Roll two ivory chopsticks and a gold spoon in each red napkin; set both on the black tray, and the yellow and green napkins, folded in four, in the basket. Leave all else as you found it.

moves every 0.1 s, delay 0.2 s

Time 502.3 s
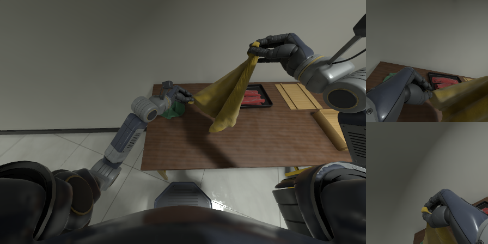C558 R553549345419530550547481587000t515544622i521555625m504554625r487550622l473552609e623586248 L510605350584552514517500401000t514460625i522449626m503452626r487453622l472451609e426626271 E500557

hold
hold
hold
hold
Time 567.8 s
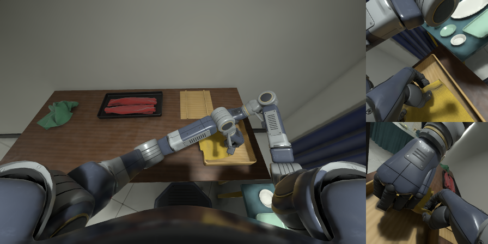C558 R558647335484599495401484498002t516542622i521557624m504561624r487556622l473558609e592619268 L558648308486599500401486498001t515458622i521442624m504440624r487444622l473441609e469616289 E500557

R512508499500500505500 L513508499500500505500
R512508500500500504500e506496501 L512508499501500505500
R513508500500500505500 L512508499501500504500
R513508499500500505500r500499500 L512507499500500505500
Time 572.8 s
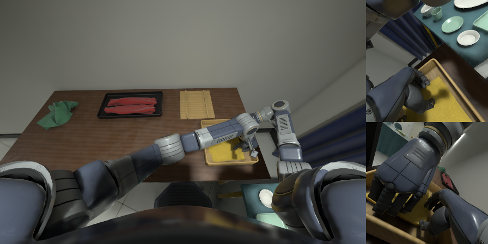C558 R576658335474597495403474498035t515522624i521571625m504572625r487572622l472574609e596615268 L576658308476597500403476498035t515478624i521428626m504428625r487428621l472426609e489604289 E500557

R497496499500500499500i500501500m500501500r500501500l500501500 L498496499500500499500
R495492499500500497500t500499500 L497492499500500498500t500501500i500499500r500499500l500499500
R494488498500500496500 L495488499500500496500
R493485498500500495500i500501500m500501500l500501500e504497499 L493485499500500495500t500501500m500499500
R492483499500500495500t501499500 L492484499500500494500
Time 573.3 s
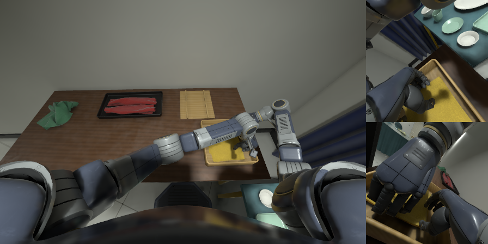C558 R575656335476597495403476498036t515522624i521572625m504572625r487573622l472575609e596615268 L576656308477597500403477498035t515478624i521428626m504428625r487427621l472425610e487605289 E500557

R493483500500500495500r500501500l500501500 L491483499500500495500t500501500r500499500l500499500
R495484500500501496500 L489484499500498496500
R496485500500502496500t500499500i500501500m500501500l500501500 L488484500500497496500i500499500
R497485501499503497500 L484484501500495497500
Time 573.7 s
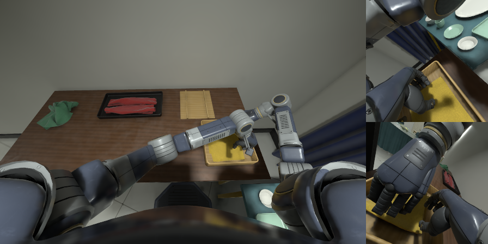C558 R573650335483598495401483498038t515521624i521573625m504573625r487573622l473575609e597615268 L573650308485599500401485498037t515479624i521427626m504427625r487426622l472425610e481609290 E500557

R498484502499504497500t500499500r500501500 L481482502500493497500t500501500m500499500
R497484503499506497500 L478482503499491497500e481508501
R497484503498507497500t500499500l500501500 L475483504499489497500r500499500l500499500
R497485504498507497500 L473483504499488497500
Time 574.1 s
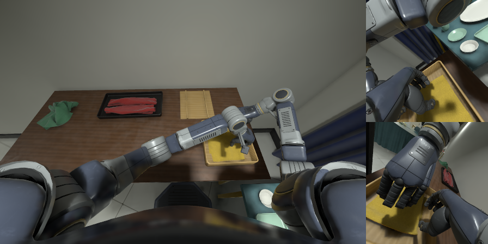C558 R572643336488599495401488503039t515520624i521574625m504574625r487574622l473576609e598614268 L567643309491600499401491491038t515480624i521426626m504427625r487426622l472424610e475613290 E500557

R498486504499507498500t500499500i500501500m500501500 L472484504499488497500t500501500i500499500m500499500
R498487504499508498500 L471485505499487497500
R497488504500508498500t500499500r500501500 L471487505500487498500l500499500
R497491504500508499500 L471489505500488498500
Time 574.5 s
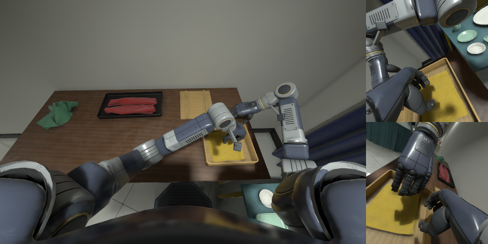C558 R571637338492599493401493514040t515519624i521574625m504574625r487575622l473577609e599613270 L556635311497600497404496474040t515480624i521426626m504426625r487425622l472423610e466618288 E500557

R497493504500508499500l500501500 L471492505499488497500t500501500i500499500m500499500r500499500
R495494505500508500500 L471494505499489497500
R493495504501507500500t500499500i500501500m500501500 L470495506499489497500t500501500i500499500l500499500
R492496504501507501500 L467495507499488496500
